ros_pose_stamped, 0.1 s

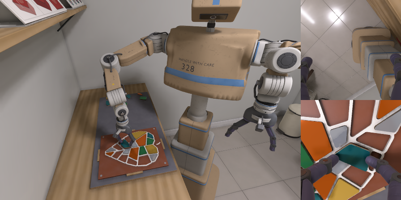R 393 -288 58, 0 0 -100, 7 -100 0, 44, tips 0 -28 146, 0 33 147. L 324 261 284, 0 0 -100, 0 -100 0, 126, tips 0 75 146, 0 -74 147. Base. Camera 868 157 753, -72 -42 -55, -49 87 -3
right_pose: {position: {x: 0.3927, y: -0.2880, z: 0.0577}, orientation: {x: -0.999, y: -0.033, z: 0.001, w: 0.001}}
right_gripper: {position: 0.0444}
right_thumb: {thumb_x: 0.0000, thumb_y: -0.0284, thumb_z: 0.1461}
right_index: {index_x: 0.0000, index_y: 0.0326, index_z: 0.1469}
left_pose: {position: {x: 0.3241, y: 0.2613, z: 0.2844}, orientation: {x: 1.000, y: 0.001, z: -0.001, w: 0.000}}
left_gripper: {position: 0.1261}
left_thumb: {thumb_x: 0.0000, thumb_y: 0.0746, thumb_z: 0.1460}
left_index: {index_x: 0.0000, index_y: -0.0740, index_z: 0.1466}
base: {forward: 0.0000, left: 0.0000, turn_left: 0.000}

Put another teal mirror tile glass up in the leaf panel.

right_pose: {position: {x: 0.3923, y: -0.2891, z: 0.0574}, orientation: {x: -0.999, y: -0.032, z: 0.001, w: 0.001}}
right_gripper: {position: 0.0294}
right_thumb: {thumb_x: 0.0000, thumb_y: -0.0162, thumb_z: 0.1426}
right_index: {index_x: 0.0000, index_y: 0.0144, index_z: 0.1421}
left_pose: {position: {x: 0.3244, y: 0.2614, z: 0.2842}, orientation: {x: 1.000, y: 0.001, z: -0.001, w: 0.000}}
